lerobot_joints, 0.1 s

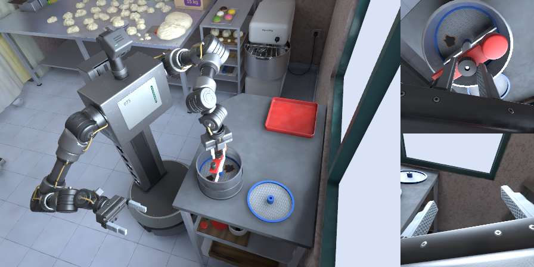R joints -16 48 28 141 -32 -24 -135, 478 -374 182, 95 29 -7, 30 -86 42, 110. L joints 123 -2 -115 79 -71 37 142, 549 25 196, -1 0 -100, 46 89 0, 35. Torso joints 671. Camera 1002 -468 1066, -50 45 -74, 76 64 -11
{"right_j1.pos": -16.0, "right_j2.pos": 47.7, "right_j3.pos": 27.6, "right_j4.pos": 140.9, "right_j5.pos": -31.8, "right_j6.pos": -23.9, "right_j7.pos": -134.7, "right_grip.pos": 100, "left_j1.pos": 122.5, "left_j2.pos": -1.9, "left_j3.pos": -114.9, "left_j4.pos": 78.7, "left_j5.pos": -71.2, "left_j6.pos": 37.1, "left_j7.pos": 142.0, "left_grip.pos": 31, "t1.pos": 670.7}

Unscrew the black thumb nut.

{"right_j1.pos": -16.1, "right_j2.pos": 47.5, "right_j3.pos": 27.6, "right_j4.pos": 140.8, "right_j5.pos": -31.8, "right_j6.pos": -23.8, "right_j7.pos": -135.0, "right_grip.pos": 100, "left_j1.pos": 125.4, "left_j2.pos": -3.0, "left_j3.pos": -120.4, "left_j4.pos": 80.4, "left_j5.pos": -64.3, "left_j6.pos": 40.3, "left_j7.pos": 114.4, "left_grip.pos": 31, "t1.pos": 671.8}
